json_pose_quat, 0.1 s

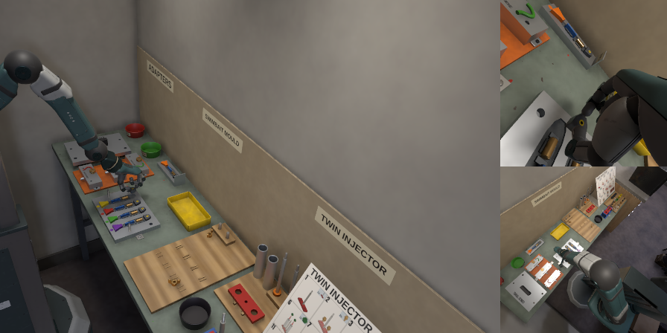R -43 -516 53, -15 -1 -99, -2 -100 2, 9, tips 18 30 106, 18 63 108, 6 44 63. Base. Camera -1252 -85 1069, 63 -53 -57, -57 -81 12
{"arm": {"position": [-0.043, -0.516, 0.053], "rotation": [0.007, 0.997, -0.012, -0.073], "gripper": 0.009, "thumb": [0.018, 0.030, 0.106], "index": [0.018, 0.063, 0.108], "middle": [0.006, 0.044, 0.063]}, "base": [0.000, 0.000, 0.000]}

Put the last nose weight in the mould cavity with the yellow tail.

{"arm": {"position": [-0.038, -0.515, 0.033], "rotation": [0.007, 0.998, -0.016, -0.067], "gripper": 0.000, "thumb": [0.017, 0.034, 0.104], "index": [0.019, 0.057, 0.106], "middle": [0.007, 0.044, 0.063]}}
